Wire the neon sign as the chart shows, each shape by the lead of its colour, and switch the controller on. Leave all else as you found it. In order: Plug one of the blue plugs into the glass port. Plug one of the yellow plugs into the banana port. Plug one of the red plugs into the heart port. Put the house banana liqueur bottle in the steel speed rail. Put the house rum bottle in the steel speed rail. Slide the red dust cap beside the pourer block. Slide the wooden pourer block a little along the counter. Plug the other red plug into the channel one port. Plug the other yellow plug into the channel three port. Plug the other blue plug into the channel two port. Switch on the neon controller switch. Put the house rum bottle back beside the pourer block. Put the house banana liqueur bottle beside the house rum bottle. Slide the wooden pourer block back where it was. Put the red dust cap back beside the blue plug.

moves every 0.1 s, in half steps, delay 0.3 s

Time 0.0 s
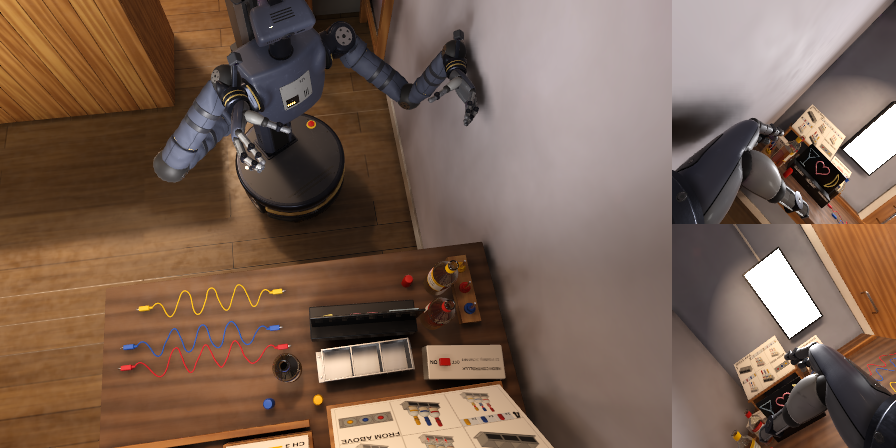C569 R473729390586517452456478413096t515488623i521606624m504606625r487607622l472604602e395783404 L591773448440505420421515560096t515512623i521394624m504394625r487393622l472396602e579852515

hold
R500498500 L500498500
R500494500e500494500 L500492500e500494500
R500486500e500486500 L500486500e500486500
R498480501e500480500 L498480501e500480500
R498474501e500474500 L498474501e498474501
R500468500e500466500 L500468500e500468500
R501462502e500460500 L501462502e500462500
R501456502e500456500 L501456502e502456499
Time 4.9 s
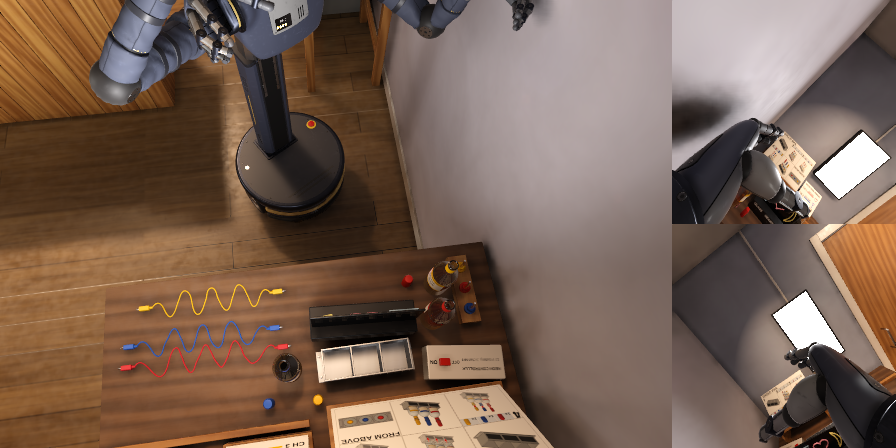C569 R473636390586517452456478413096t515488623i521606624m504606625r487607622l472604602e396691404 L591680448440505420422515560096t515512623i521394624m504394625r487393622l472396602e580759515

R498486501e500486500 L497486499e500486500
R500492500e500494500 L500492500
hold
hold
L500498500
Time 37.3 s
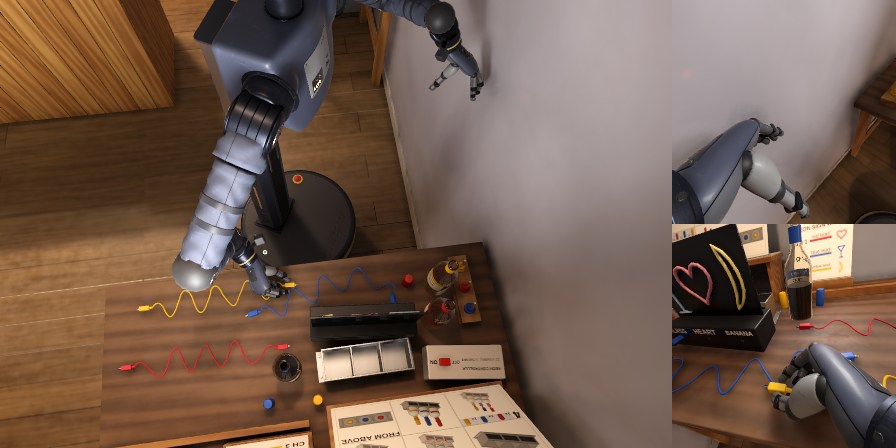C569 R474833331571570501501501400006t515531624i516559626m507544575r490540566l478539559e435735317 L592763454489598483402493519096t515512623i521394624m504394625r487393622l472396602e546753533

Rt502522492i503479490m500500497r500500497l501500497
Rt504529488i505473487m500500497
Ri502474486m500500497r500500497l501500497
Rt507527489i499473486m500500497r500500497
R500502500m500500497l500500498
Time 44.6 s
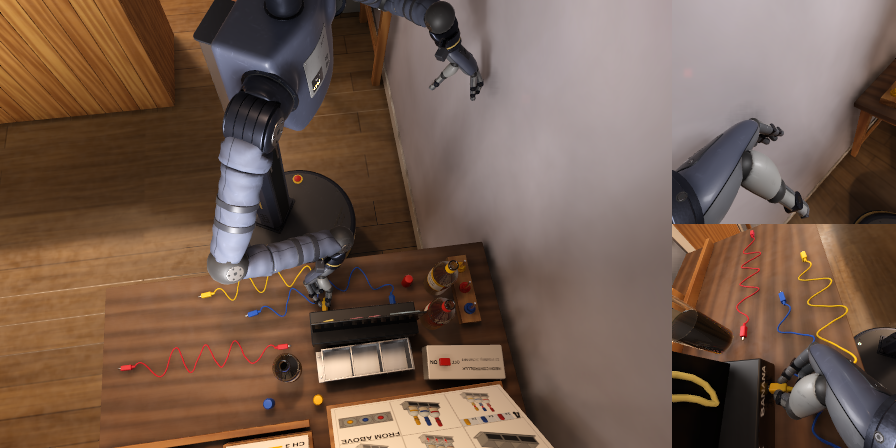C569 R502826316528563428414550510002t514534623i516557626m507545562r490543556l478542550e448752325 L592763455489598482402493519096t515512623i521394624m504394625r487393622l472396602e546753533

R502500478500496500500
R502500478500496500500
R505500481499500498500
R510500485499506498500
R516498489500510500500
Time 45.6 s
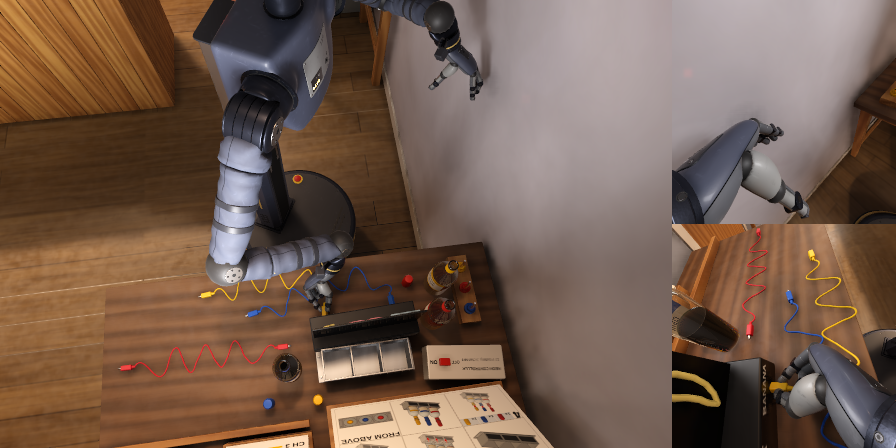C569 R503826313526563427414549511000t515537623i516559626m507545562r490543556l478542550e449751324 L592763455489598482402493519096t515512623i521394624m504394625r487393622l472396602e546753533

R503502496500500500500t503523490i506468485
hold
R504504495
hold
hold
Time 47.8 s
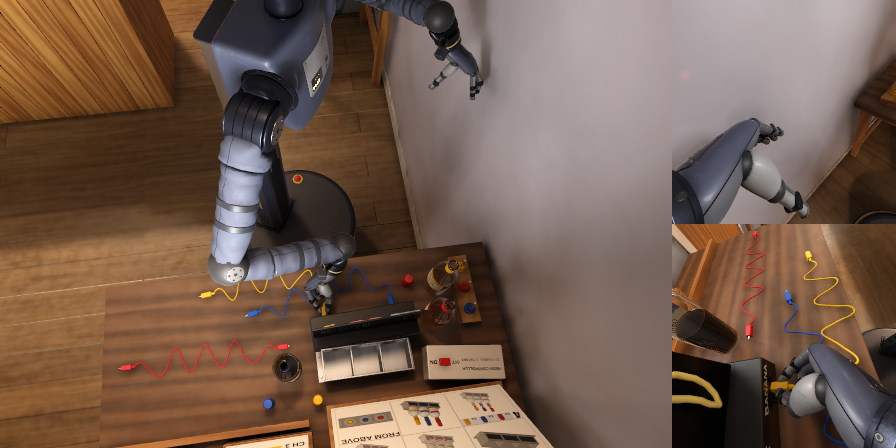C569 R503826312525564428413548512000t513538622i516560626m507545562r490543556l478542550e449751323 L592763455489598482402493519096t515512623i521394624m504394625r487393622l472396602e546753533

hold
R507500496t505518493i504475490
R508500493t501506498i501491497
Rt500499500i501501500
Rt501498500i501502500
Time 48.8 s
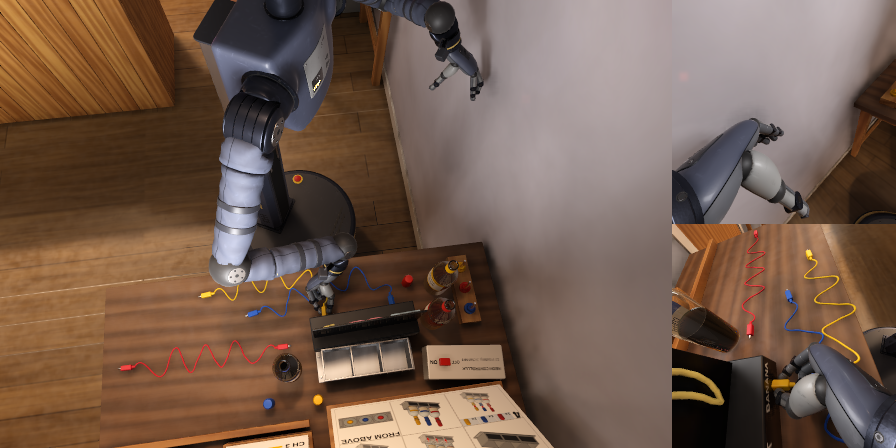C569 R504826312526564427414549512005t514535622i516565626m507545562r490543556l478542550e449751323 L592763454489598483402493519096t515512623i521394624m504394625r487393622l472396602e546753533

R495482512497488504500t501495501m500498504r500499503l501499503
R491464521494474506500i500501500m499500502r500500502
R479452523491460509500t500498500m499500502r500500502l500500502
R465450515488452511500
R446464489486448512500i500499500m500500502r500500502
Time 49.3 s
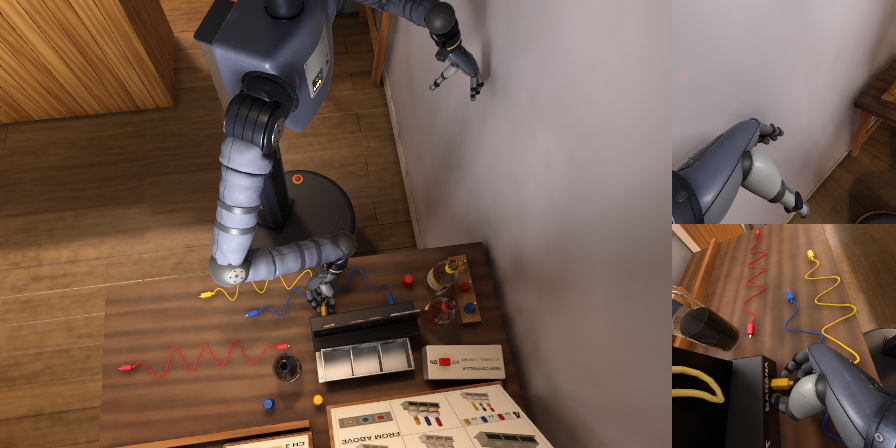C569 R504825313528563428413548509013t515527624i515569625m507542571r490541562l478539556e449750323 L592763454489598483402493519096t515512623i521394624m504394625r487393622l472396602e546753533

R434480464486446512500m500501502r500500502l501500502
R427490451486446512500 L500500500
R424494446486446512500 L500500500
R423494444486446512500m500501501r500499501
R423492444488446511500
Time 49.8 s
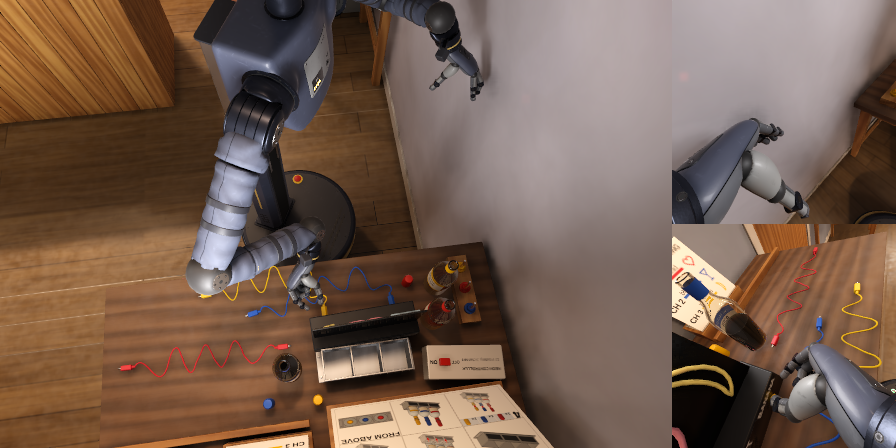C569 R493814313551560439414538465015t515526624i515569625m506542573r490541564l478539558e440734314 L592763454489598482402493519096t515512623i521394624m504394625r487393622l472396602e546753533

R423492444488446511500
R423494444486446512500
R426494445486446512500
R430496445486446512500
R443504452486446512500
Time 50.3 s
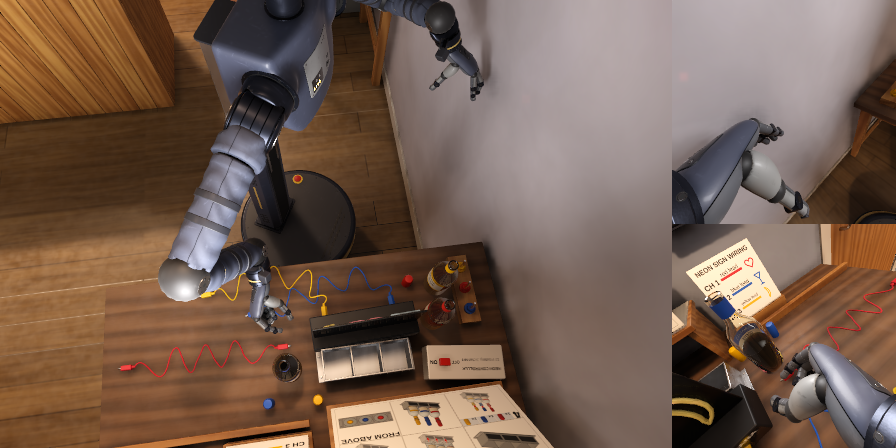C569 R474813299570561463440522423016t515526624i515569625m506543574r490540566l479539560e437711307 L592763455489598482402493519096t515512623i521394624m504394625r487393622l472396602e546753533

R461516462488448511500
R487534477488454511500
R512546489490460510500
R520542495492470507500
R516528500494480506500
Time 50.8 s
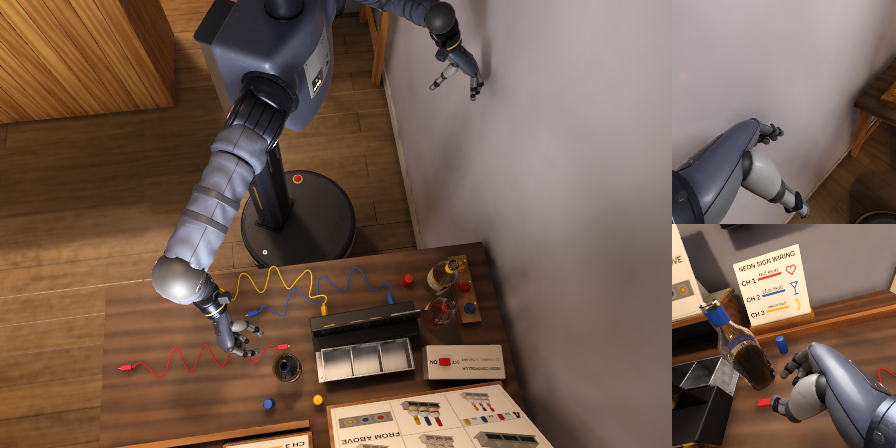C569 R457814287575566493484507401016t515526624i515569625m506543574r490540566l479539560e436707307 L592763454489598483402493519096t515512623i521394624m504394625r487393622l472396602e546753533

R510514501497490504500
hold
R500500500
hold
hold
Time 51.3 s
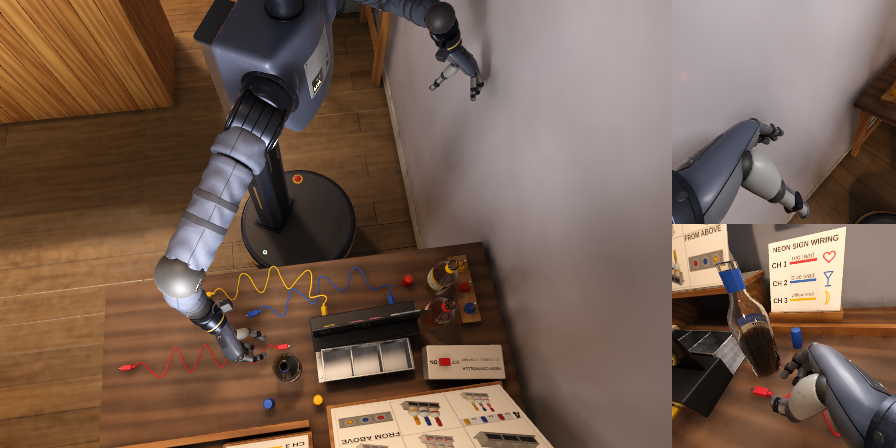C569 R460823286570571507509500400016t515526624i515569625m506543574r490540566l479539560e434715309 L592763454489598483402493519096t515512623i521394624m504394625r487393622l472396602e546753533

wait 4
R513508499
R528516501
R542526502499502498500
R548532500
R538534499498502501500
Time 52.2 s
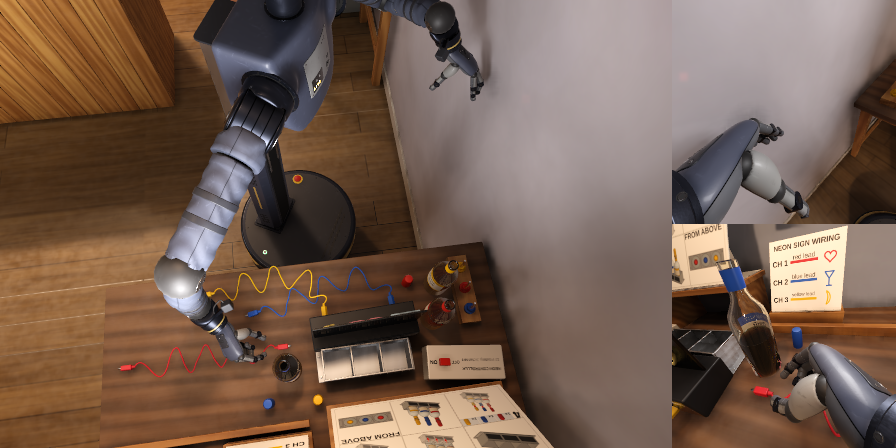C569 R461824286570571507509500400016t515526624i515569625m506543574r490540566l479539560e434715309 L592763454489598483402493519096t515512623i521394624m504394625r487393622l472396602e546753533

R523530501t500504500i500496500
R510520501t500505500i500495500
R504510500t500505500i500495500
Rt500504500i500495500
Rt500504500i500495500
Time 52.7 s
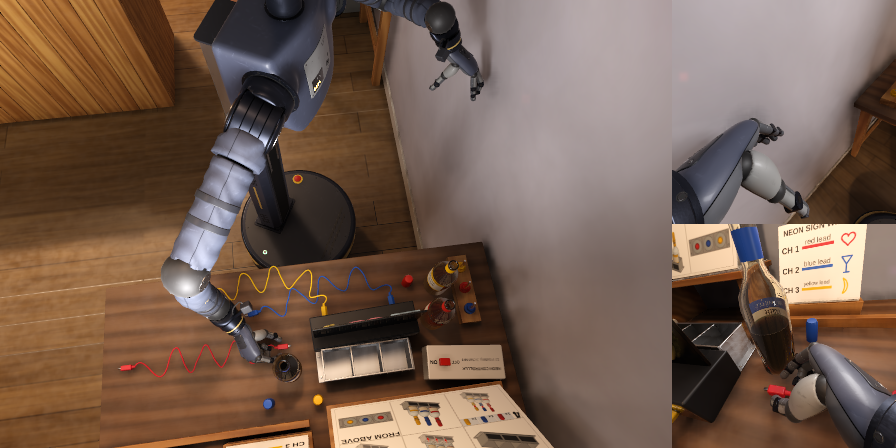C569 R471832286570571505508500400014t515526624i515568625m506543574r490540566l479539560e434723312 L592763454489598483402493519096t515512623i521394624m504394625r487393622l472396602e546753533

Rt500504500i501494500
Rt500505500i501494500
Rt500501499i500498499
Rt501512496i502488496m500500498r500500499l500500499
Rt502523491i504478490m500500497r500500497l500500497
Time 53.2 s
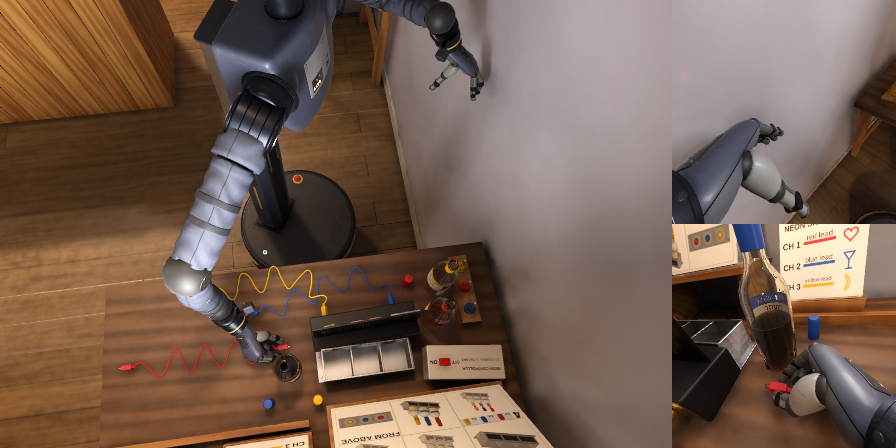C569 R472833286570571505508499400004t515533625i516560626m506544574r490540566l479539560e434724312 L592763454489598483402493519096t515512623i521394624m504394625r487393622l472396602e546753533

Rt503529487i505472486m500500497l501500497
Rm500500497r500500497
Rm500500497r500500497l501501498
R499496503t505528488m500500497l500500498
R500482509m500500497r500500497l500500498
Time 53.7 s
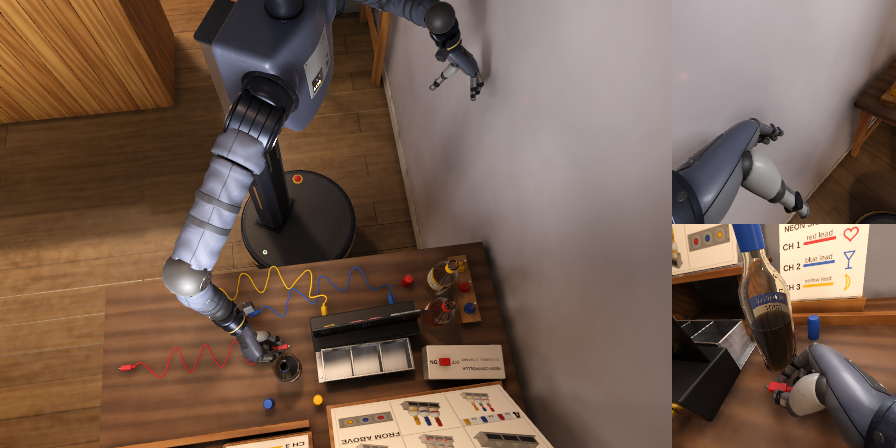C569 R471833286570571505508500400001t515535624i517558625m506544572r490540563l479539557e434724312 L592763454489598483402493519096t515512623i521394624m504394625r487393622l472396602e546753533

R505466522502504499500m500500497r500501497l500500498
R512454550508514493500
R516450578513526490500m500500497r500501498l500501498
R520456594518538488500
R528468599522548483500
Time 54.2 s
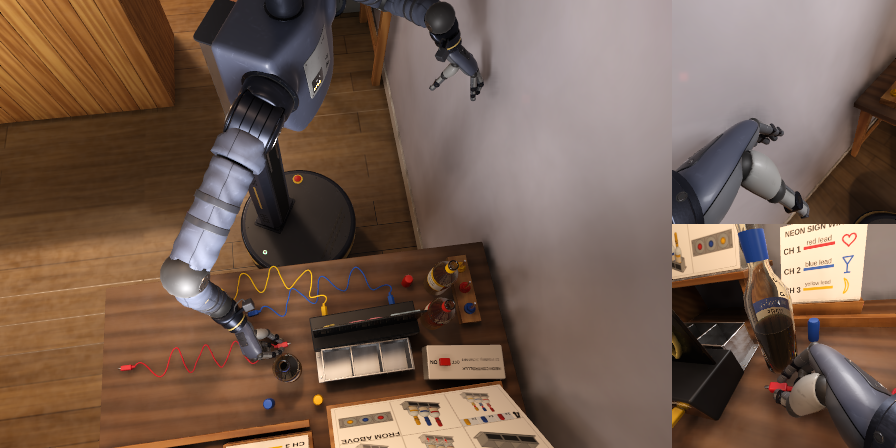C569 R472828289571570504505501400000t514535624i517558625m506544567r490540559l479540554e434718310 L592763454489598483402493519096t515512623i521394624m504394625r487393622l472396602e546753533

R537478591526552481500t506528487m500501498r500501499l500501499
R550484577526550481500
R564490558524550482500
R575496545525550484500t506528488r500501499
R586498535525550484500
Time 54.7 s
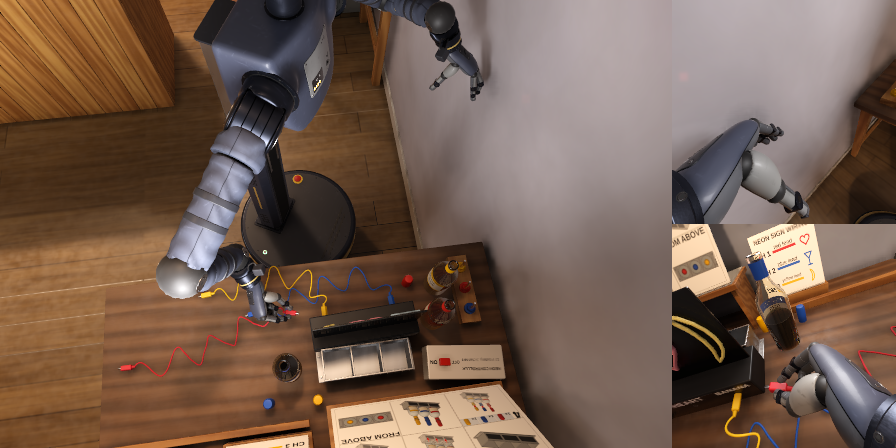C569 R480818313578561487467522408001t515535624i517558625m506545563r490541557l478541552e434719311 L592763455489598483402493519096t515512623i521394624m504394625r487393622l472396602e546753533

R591500527525550484500
R593500524525550484500
R593500524524550482500
R591502523524550482500
R585508517525548484500
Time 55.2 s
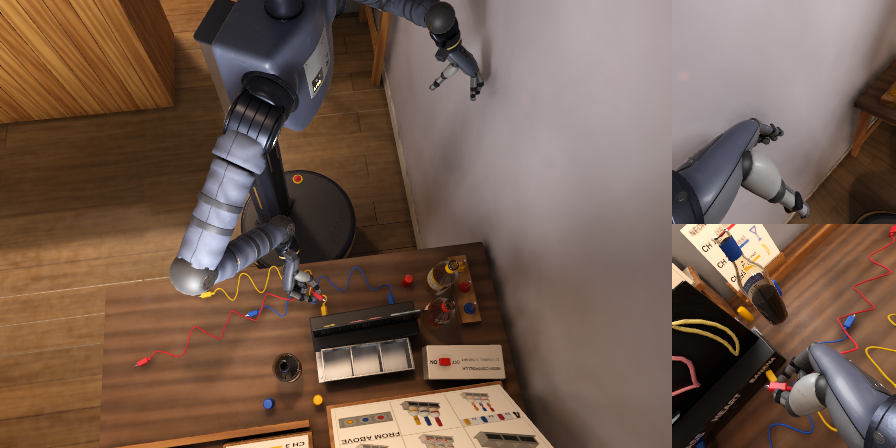C569 R499817321576555465438545436001t515535624i517558625m506545563r490542556l478541551e436732315 L592763454489598483402493519096t515512623i521394624m504394625r487393622l472396602e546753533

R565520502522542486500
R542530488518536488500
R521534479513526490500
R509530479510518494500
R502522483507512496500
